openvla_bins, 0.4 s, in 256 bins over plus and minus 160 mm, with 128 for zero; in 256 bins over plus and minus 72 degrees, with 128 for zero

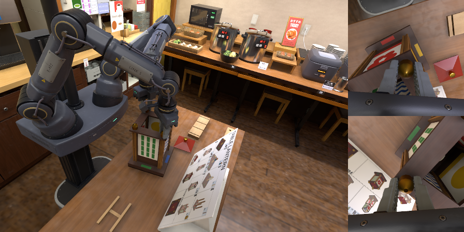R -41 69 755, -11 78 61, -46 -58 67, 23. L -129 -33 871, -11 79 61, 73 -35 59, 23. Base. Camera 772, 11 -78 -61

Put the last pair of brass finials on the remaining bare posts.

129 126 127 125 145 141 87 128 127 127 126 144 140 87 128 128 128
